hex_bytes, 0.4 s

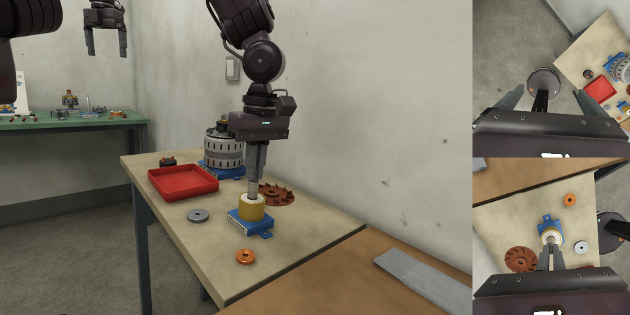R 47 175 455, 0 100 1, -90 0 -43, 7. L -422 -61 845, 0 100 0, 97 0 -25, 110. Base. Camera 291, 2 30 95, 100 -6 0

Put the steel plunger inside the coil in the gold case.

80D803868800800800FF8800800800800800800000800800800
